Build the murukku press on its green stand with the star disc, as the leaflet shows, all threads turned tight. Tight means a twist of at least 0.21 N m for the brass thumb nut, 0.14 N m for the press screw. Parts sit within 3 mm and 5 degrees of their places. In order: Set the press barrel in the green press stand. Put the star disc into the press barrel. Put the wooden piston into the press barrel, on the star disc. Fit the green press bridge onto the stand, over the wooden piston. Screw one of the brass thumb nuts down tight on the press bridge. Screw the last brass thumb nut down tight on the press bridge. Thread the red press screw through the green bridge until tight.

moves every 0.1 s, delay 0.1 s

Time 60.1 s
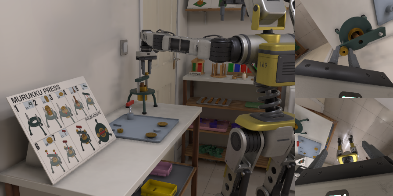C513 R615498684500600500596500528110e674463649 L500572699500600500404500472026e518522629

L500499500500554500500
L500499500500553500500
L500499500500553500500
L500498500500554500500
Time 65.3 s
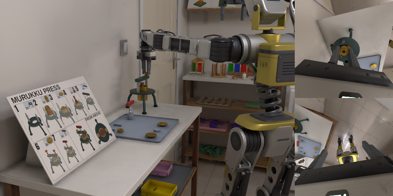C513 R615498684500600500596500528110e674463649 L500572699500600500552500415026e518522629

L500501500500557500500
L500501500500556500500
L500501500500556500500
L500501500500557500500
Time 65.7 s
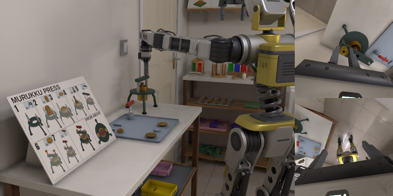C513 R615498684500600500596500528110e674464649 L500572699500600500471500404026e518521629

L500501500500557500500
L500501500501556500500
L500501500501556500500
L500501500500557500500
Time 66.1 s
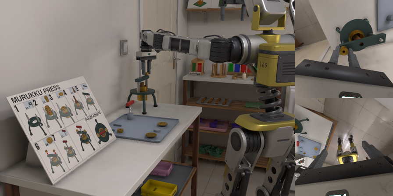C513 R615498684500600500596500528110e674464649 L500572699500600500410500457026e518522629

L500501500500557500500
L500501500500557500500
L500501500500557500500
L500501500500556500500
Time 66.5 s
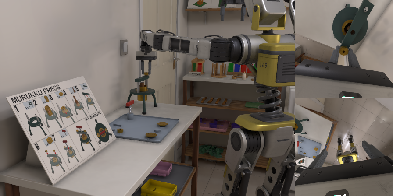C513 R615498684500600500596500528110e674464649 L500572699500600500408500539026e518522629

L500501500500556500500
L500501500500557500500
L500501500500557500500
L500501500500556500500
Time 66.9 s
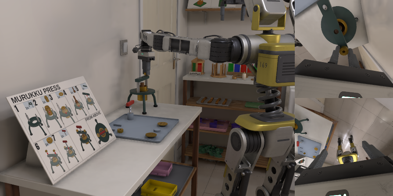C513 R615498684500600500596500528110e674464649 L500572699500600500467500594026e518522629

L500501500501556500500
L500501500501557500500
L500501500500557500500
L500501500500557500500
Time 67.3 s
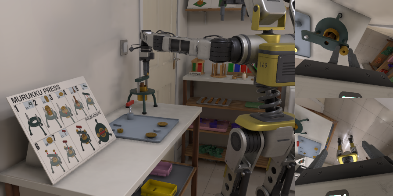C513 R615498684500600500596500528110e674464649 L500572699500600500548500588026e518523629

L500501500500553500500
L500501500500533500500
L500501500500512500500
hold
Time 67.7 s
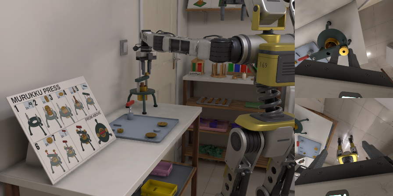C513 R615498684500600500596500528110e674464649 L500572699500600500584500554026e518523629

hold
L500501500500492500510
L500501500500481500508
L500501500500465500500
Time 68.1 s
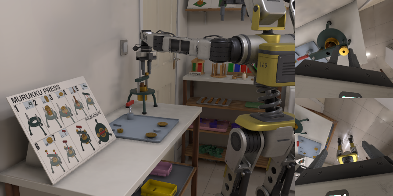C513 R615498684500600500596500528110e674464649 L500573699500600500577500563034e518523629

L500499500500451500500e500495498
L500499500500445500500
L500499500500444500500
L500500500500444500500
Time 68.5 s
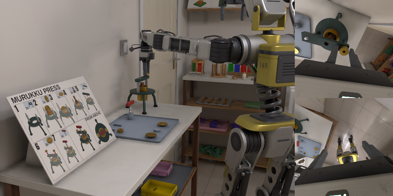C513 R615498684500600500596500528110e674464649 L500573699500600500512500599034e518522629

L500500500500443500500
L500500500500443500500
L500500500500444500500
L500500500500444500500
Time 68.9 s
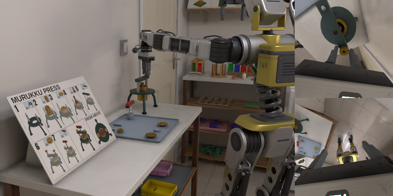C513 R615498684500600500596500528110e674464649 L500573699500600500434500575034e518522629

L500500500500443500500
L500500500500443500500
L500500500500444500500
L500500500500444500500
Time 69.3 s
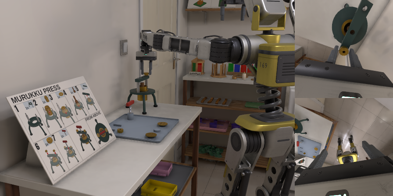C513 R615498684500600500596500528110e674464649 L500573699500600500400500501034e518522629

L500500500500443500500
L500500500500443500500
L500500500500444500500
L500500500500444500500
